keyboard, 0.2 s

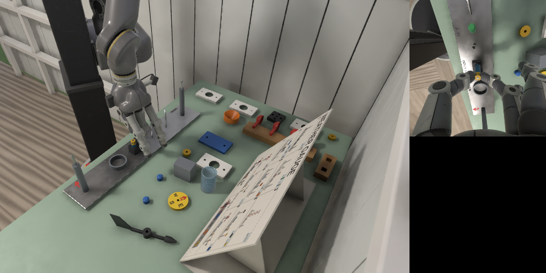R -188 576 646, 2 100 0, 71 -1 -71, 7, tips 0 -17 174, 30 95 176, 0 14 176, -30 99 175. Base. Camera 665, 3 68 74, 100 -4 0

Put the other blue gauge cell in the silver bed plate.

> a1 f2 s1 l1 x7
